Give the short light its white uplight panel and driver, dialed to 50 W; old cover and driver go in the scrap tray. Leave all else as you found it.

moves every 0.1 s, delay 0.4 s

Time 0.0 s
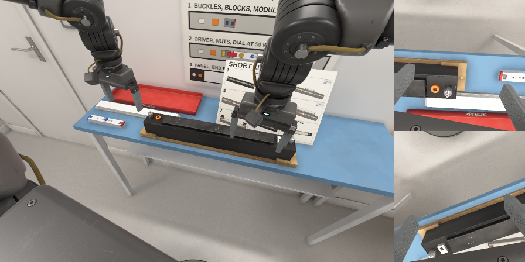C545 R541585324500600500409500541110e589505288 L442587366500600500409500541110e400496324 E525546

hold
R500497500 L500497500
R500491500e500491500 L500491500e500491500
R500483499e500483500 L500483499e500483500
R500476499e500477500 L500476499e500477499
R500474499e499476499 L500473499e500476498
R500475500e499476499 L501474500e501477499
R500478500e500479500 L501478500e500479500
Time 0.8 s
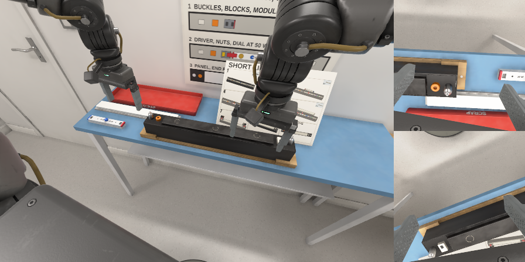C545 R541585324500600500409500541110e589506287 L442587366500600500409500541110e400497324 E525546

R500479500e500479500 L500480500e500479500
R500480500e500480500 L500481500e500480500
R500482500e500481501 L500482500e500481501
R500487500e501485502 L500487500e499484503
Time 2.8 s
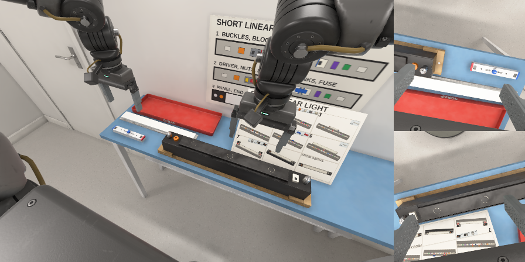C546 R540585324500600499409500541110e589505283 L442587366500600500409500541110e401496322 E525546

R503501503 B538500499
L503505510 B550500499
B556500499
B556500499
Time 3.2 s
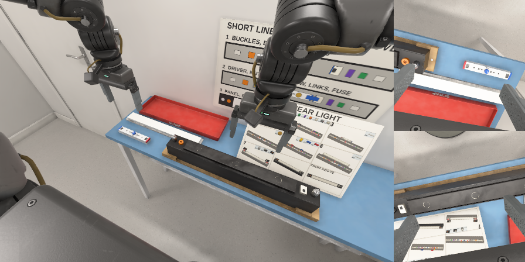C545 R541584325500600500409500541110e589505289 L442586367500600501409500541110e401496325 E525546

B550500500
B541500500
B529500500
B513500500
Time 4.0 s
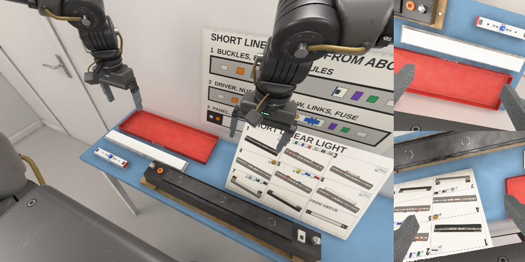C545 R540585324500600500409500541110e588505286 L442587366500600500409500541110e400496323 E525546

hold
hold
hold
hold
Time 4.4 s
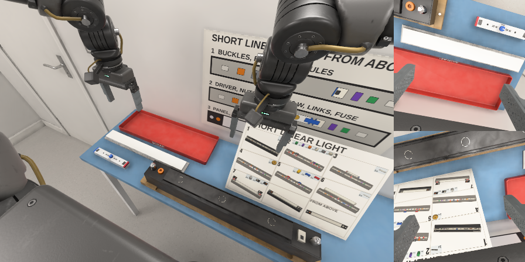C545 R541585325500600500409500541110e590505289 L442587367500600500409500541110e401496325 E525546

hold
hold
E494503
E474512
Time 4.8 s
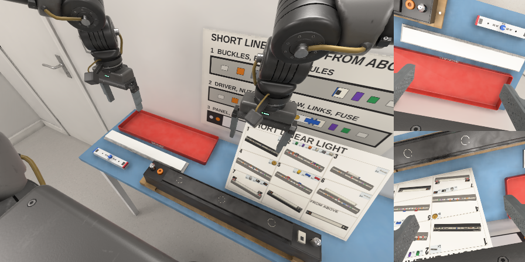C545 R541585324500600500409500541110e589505287 L442587366500600500409500541110e400496324 E525546

E445525
E420536
E414539
E430532
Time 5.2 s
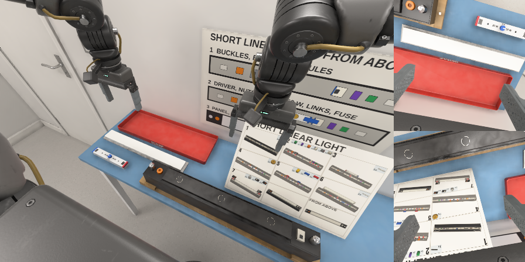C546 R539585325500600500408500540110e588505289 L440587366500600500408500540110e399496323 E524546

hold
hold
hold
hold
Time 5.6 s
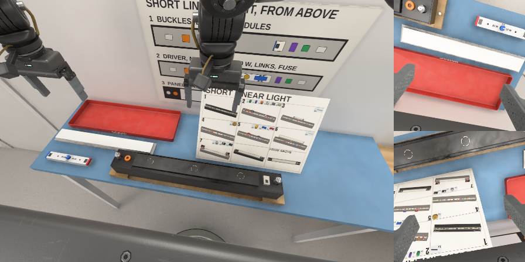C554 R508582334500600500400500509110e566502315 L401584342500600500400500509110e375493288 E506555

hold
hold
hold
hold
L499500499
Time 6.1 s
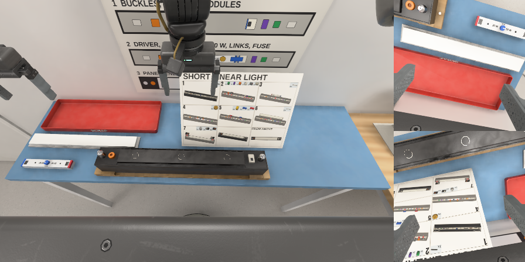C556 R498581335500600500400500499110e557502321 L391583332500600500400500499110e371492276 E500557

L496499498
L493498496501499500500
L490498494501498500500
L487499492501498499500e493500486
L485499490502498499500e492500483
L483499488502497499500e490501480
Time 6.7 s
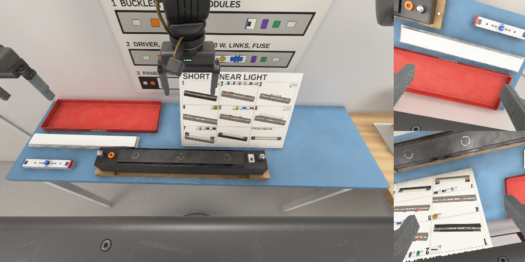C557 R498581335500600500400500499110e557502321 L389583331500600501400500499110e369492274 E500557

L482500486502497499500e488504479
L481501485502497498500e487506477
L481503483502497498500e486508475
L482506482502497497500e486510474
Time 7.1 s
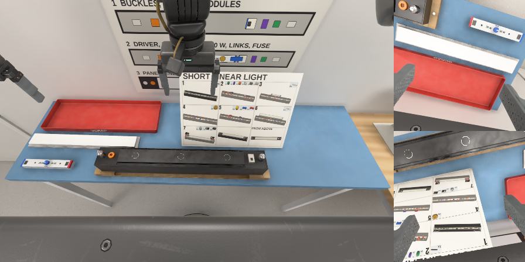C557 R498581335500600500400500499110e557502321 L384582327501600503400501496110e367493270 E500557

L484509481502498496500e485513472
L486511480502498496500e484517472
L489514480503499495500e484520472
L493517480503500494500e485523473
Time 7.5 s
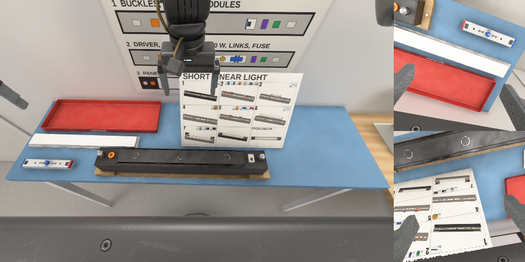C556 R498582335500600500400500499110e557502321 L376583321504600506400505492110e361495260 E500557

L498520482502501493500
L504523484502502492500
L510525486502503492500
L515526489503504492500e488535486
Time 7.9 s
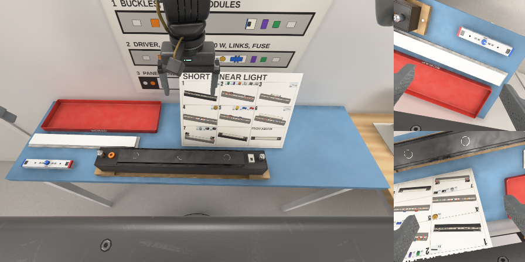C556 R498582335500600500400500499110e557502321 L371589313511599510401512490110e355502248 E500557

L520526493503506491500e488540491
L526527496503509491500e489542496
L532526499503511491500e491541502
L537524502504512491500e494540507
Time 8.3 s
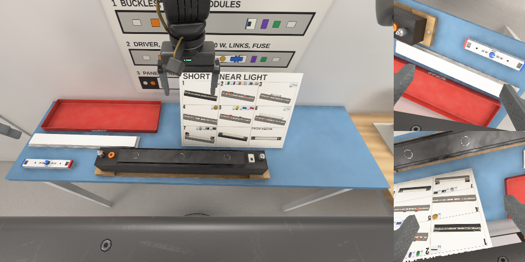C556 R498581335500600500400500499110e557502321 L373599306523596513403524494110e349514238 E500557

L541521504504513491500e496538513
L544517505504515493500e497535520
L546514506505517494500
L546511507505518495500
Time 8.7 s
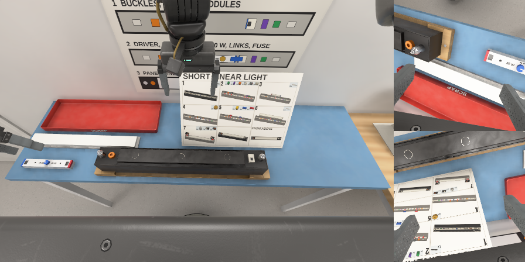C556 R498581335500600500400500499110e557502321 L387611305539591514408538511110e344535237 E500557

Re501500500 L546508507506519495500e504522532
L544505507506520497500e506514535
L543502506507521499500e508509539
L540500504507521500500e509503540
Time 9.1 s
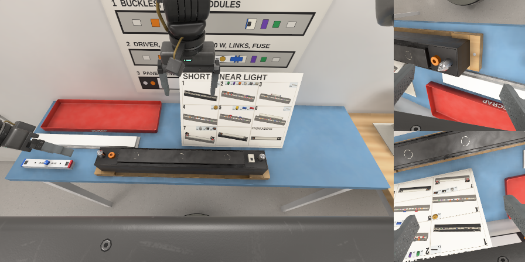C556 R498581335500600500400500499110e557502321 L403617308549587510416544532110e344546244 E500557

L535499502506521501500e511498539
L529497502506521503500e513493539
L524497500507520505500e513487538
L519497500507519506500e513483535
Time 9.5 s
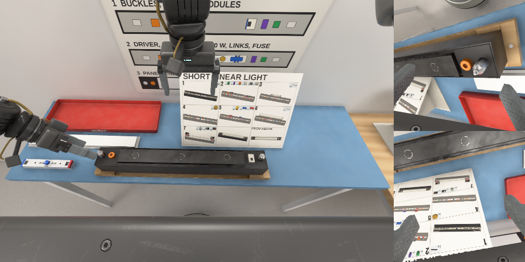C556 R498581335500600500400500499110e557502321 L421619310554584502431543558110e346554258 E500557

L514496500507519507500e516479531
L509495500506518508500e516474530
L504495500506516509500e514473525
L499494501506515509500e515472520
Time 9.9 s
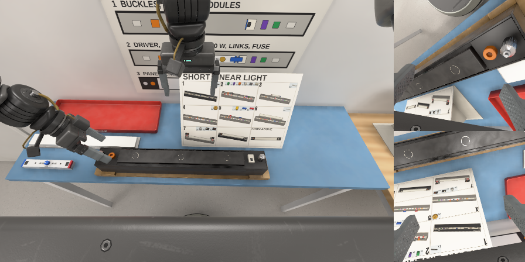C556 R498582335500600500400500499110e557501321 L433618311548587495450533580110e351551275 E500557

L496494501505514509500e515471517
L493493502505513510500e516469516
L491493502505512510500e516469513
L489493503504510510500e515471510
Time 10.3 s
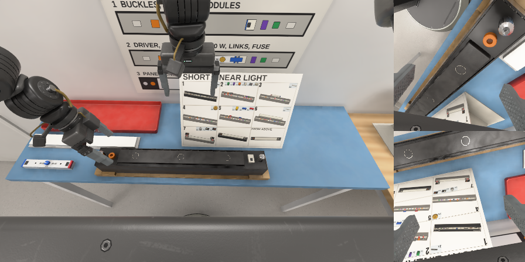C556 R498582335500600500400500499110e557502322 L436617311536593492469520593110e357541287 E500557

L488493503504509509500e513473506
L487493503504508509500e511474504
L488492502503506508500e511476503
L489493502503505507500e511479502
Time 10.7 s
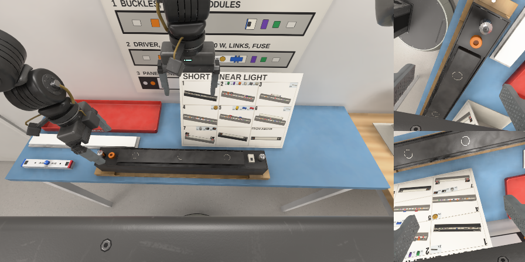C556 R498581335500600500400500499110e557502321 L432613312521598494484510598110e363528293 E500557

L489493502502505507500e509482501
L491494502502504506500e508485501
L493495502501502504500e506488500
L495497501501501503500e504491500
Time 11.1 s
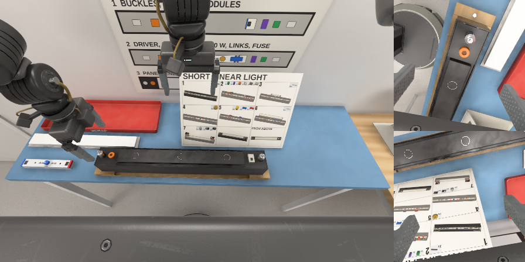C556 R498581335500600500400500499110e557502321 L427610313509600497494503600110e368518295 E500557

L496498500501501502500e503495500
L498499500
hold
hold
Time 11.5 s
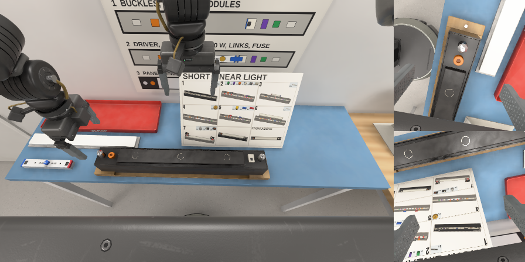C556 R498581335500600500400500499110e557502321 L423608314501600499499501600110e372511295 E500557

R505502499500508500500e504496498
R509505497500518500500e508490495 L500501500e497506501
R514507496500526500500e511486493 L500501499e496509501
R517508495500531500500e514490496 L499502499e497509500
R520510494500537500500e519501502 L499502500e498506501
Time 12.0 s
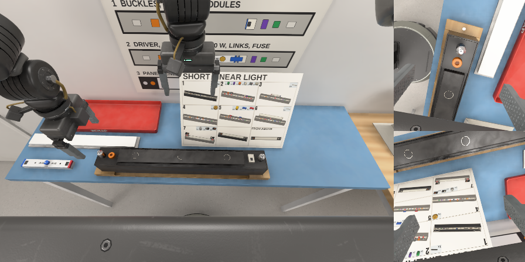C556 R498582335500600500400500499110e557502321 L423608314500600500500500600110e372510295 E500557

R522512493500543500500 L499503500
R523513494500545500500 L500503501
R524513494500545500500e523504502 L500503500
R524512493500546501500e522501499 L499503500
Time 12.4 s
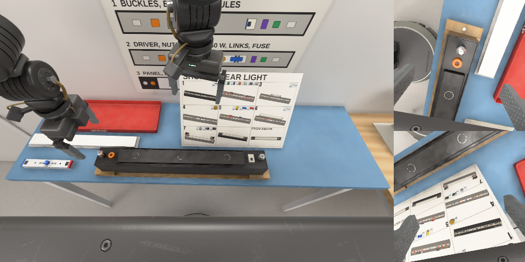C556 R503584333500600500405500533110e561497320 L423608314500600500500500600110e371513295 E500557

R524511492500546500500 L498504499
R523512492500545500500 L498504499
R523513493500545500500 L498504500
R523513494500545500500 L498505501
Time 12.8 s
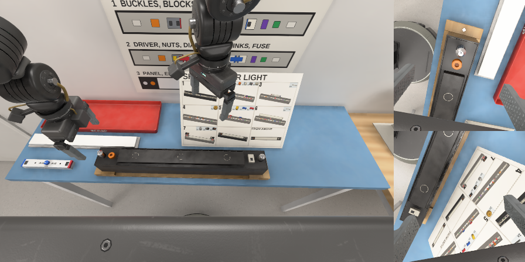C557 R512590330500600500443500582110e570501322 L422610314500600500499500600110e370514295 E500557

R524512494500545500500 L498505500
R523512493500545500500e521509500 L498505500
R523512492500546500500e521508499 L498506499
R523513492499546500500e521510499 L498506499
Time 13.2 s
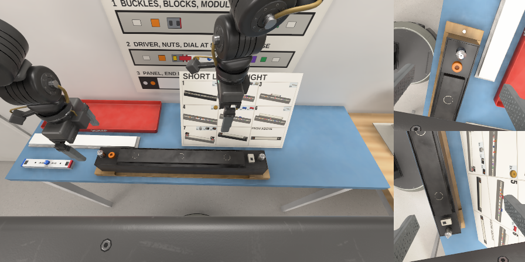C556 R522595328500600500506500600110e580505323 L421611314500600500500500600110e370515296 E500557

R523513493499545500500e521511498 L498505500
R524513493500545500500 L498505501
R524513493500545500500 L498505500
R523512492500545500500 L499504499
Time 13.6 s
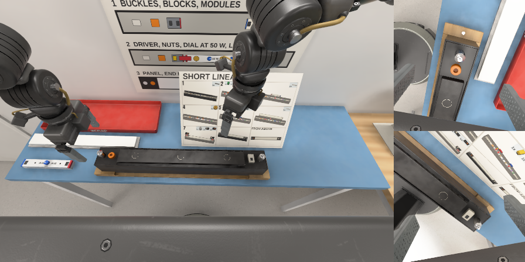C556 R532600325500600501566500575110e589509323 L421614314500600500499500600110e369517296 E500557

R523512493500545500500 L499504499
R523512493500545499500e520507495 L499504500
R523513493499545499500e519507494 L499504500e498507501
R524512493500546500500e521509493 L499503500e497509500
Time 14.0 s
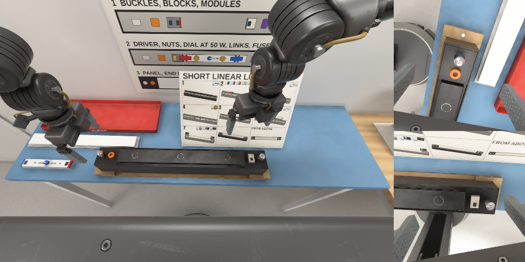C557 R542605322500600500598500519110e599514322 L420616314500600500500500600110e369519296 E500557

R524513493500546500500e522511492 L498503500e497509500
R523512493500545500500e521510491 L499502500e498506500
R522512493500543500500e520510491 L499502500
R520511494500539500500e518509491
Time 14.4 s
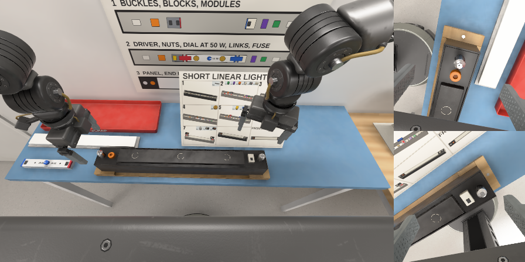C556 R551611319500600500589500455110e607518320 L419618314500600500499500600110e368521296 E500557

R516509495500532500500 L500501500
R513507496500526500500 L500501499
R510505497500520500500 L499501499
R506503498500511500500 L499501500
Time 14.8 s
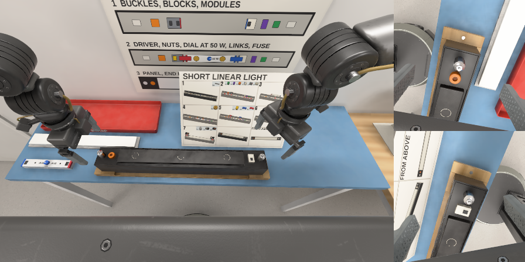C556 R561616316500600500543500410110e617523317 L419619314500600500499500600110e367524296 E500557

R502501499500504500500
hold
hold
R494504498500500499460 L501506500500501500460
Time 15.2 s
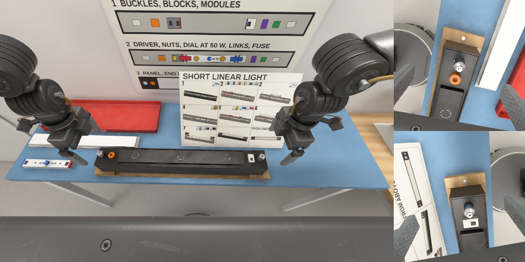C556 R567619315500600500504500400110e622526314 L418619314500600500499500600110e367524296 E500557

R488510496500500499460 L502513500500501500460
R480518495499501500460 L502522500500501500460
R476523494 L501527500500501500460
R482525495500501500460 L501525500500501500460
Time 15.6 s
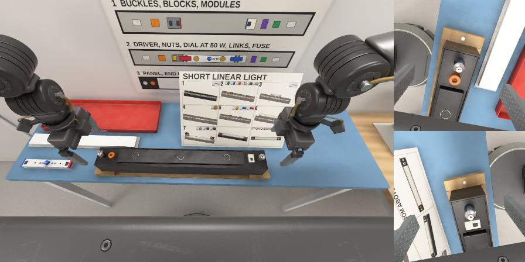C556 R568620315500600500500500400110e623526313 L418620314500600500499500600110e367524296 E500557

R492523497500501500460 L500520500500501500460
R499518499500500500471 L501514499500500500472e499517502
R501513499 L501510499500500500500e497514500
R500507500 Le498508499
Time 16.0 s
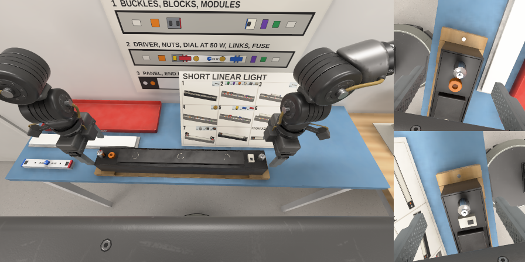C557 R559628312500600499499499400074e612534322 L419629314500600500501500600073e368532300 E500557

L499502500
R500500500
R501499500500500500472 L500499500500500500473
hold
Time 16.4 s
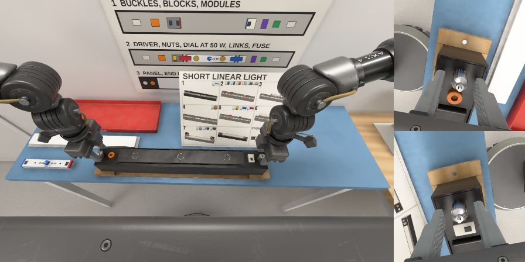C556 R558634312501600499499499400038e611539323 L419634314500600500502500600037e368536301 E500557

hold
R500500500
hold
hold
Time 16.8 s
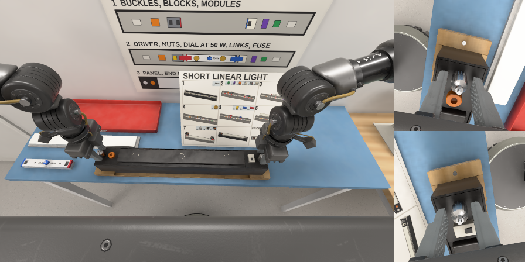C556 R558635312501600500499500400024e611539323 L419635314500600500502500600023e368537300 E500557

hold
R500500500500479500500e498497501 L501500500500493500500
R500500500500457500500 L501500500500485500500
R500500500500446500500 L501500500500481500500
R500500500500446500500 L501500500500481500500
R500500500500446501500e500499499 L501500500500481500500
R500500500500446501500 L501500500500481500500
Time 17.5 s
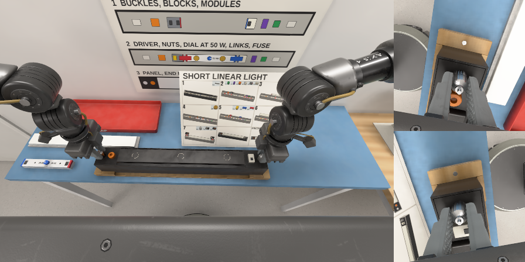C556 R558635312501600500509499400019e611539323 L419635314500600500499500600019e368537301 E500557

R500500500500446500500 L501500500500481500500
R500500500500447500500 L501500500500481500500
R500500500500446500500 L501500500500481500500
R500500500500446500500e501500500 L501500500500481500500
